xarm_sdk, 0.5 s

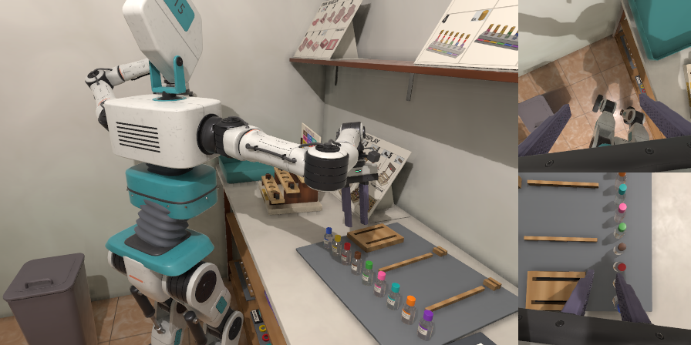R 212 -558 931, -18 -19 -97, -71 70 0, 40. L 352 265 1116, 0 0 -100, 51 -86 0, 128. Base. Camera -646 -736 1407, 80 48 -36, 51 -86 -1
right.set_servo_cartesian([212.2, -558.3, 930.5, -179.8, -15.1, -134.5])
right.set_gripper_position(267)
left.set_servo_cartesian([351.6, 264.9, 1115.9, 179.9, 0.0, 30.4])
left.set_gripper_position(850)
base.move(0.0, 0.0, 0.0)

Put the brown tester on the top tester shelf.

right.set_servo_cartesian([212.7, -558.2, 930.1, -179.8, -15.1, -134.5])
left.set_servo_cartesian([351.0, 265.0, 1115.9, 179.9, -0.1, 30.4])
base.move(0.0, 0.0, -8.8)
